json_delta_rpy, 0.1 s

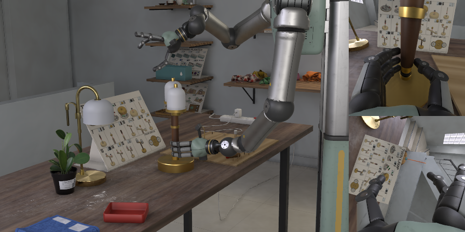R 628 -113 455, 83 19 -52, 50 17 85, 94, tips 0 -59 146, 23 102 129, 0 53 147, -23 102 129. L 507 -44 90, 93 -36 -12, -36 -93 -1, 29, tips 0 25 145, 23 -22 147, 0 -22 147, -23 -19 147. Base. Camera 194 1964 653, 15 -97 -21, -99 -15 -2

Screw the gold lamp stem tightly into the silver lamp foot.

{"right": {"position": {"x": -14.8, "y": -11.9, "z": -13.1}, "rotation": {"roll": -1.9, "pitch": 0.7, "yaw": 1.4}, "grip": 0.63, "thumb": {"thumb_x": 0.0, "thumb_y": 2.3, "thumb_z": 0.1}, "middle": {"middle_x": 0.0, "middle_y": -3.0, "middle_z": 0.0}}, "left": {"grip": 0.09, "thumb": {"thumb_x": 0.0, "thumb_y": -1.2, "thumb_z": 0.0}, "index": {"index_x": 0.0, "index_y": 1.1, "index_z": 0.0}, "middle": {"middle_x": 0.0, "middle_y": 1.1, "middle_z": 0.1}, "ring": {"ring_x": 0.0, "ring_y": -3.8, "ring_z": -0.9}}}
